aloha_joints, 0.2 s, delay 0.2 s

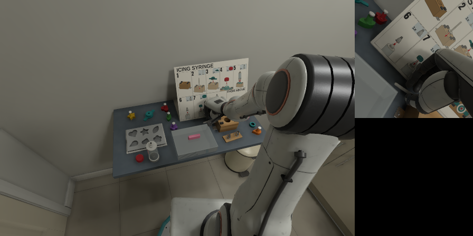R joints 9 14 130 103 20 -143, 609 -15 30, 16 -9 -98, 91 40 11, 12, tips 22 50 177, 33 83 178, 8 83 178, -14 58 91, -31 56 82. Torso joints 496. Base. Head 2 50. Camera 19 159 719, 65 2 -76, 3 -100 0
[0.164, 0.241, 2.261, 1.789, 0.342, -2.487, 0.09, 0.022, 0.050, 0.177, 0.033, 0.083, 0.178, 0.008, 0.083, 0.178, -0.014, 0.058, 0.091, -0.031, 0.056, 0.082, 0.496, 0.000, 0.000, 0.000, 0.029, 0.864]

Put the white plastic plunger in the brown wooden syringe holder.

[0.166, 0.249, 2.264, 1.791, 0.342, -2.493, 0.09, 0.022, 0.050, 0.177, 0.033, 0.084, 0.178, 0.008, 0.083, 0.178, -0.014, 0.057, 0.094, -0.030, 0.056, 0.084, 0.496, 0.000, 0.000, 0.000, 0.028, 0.864]
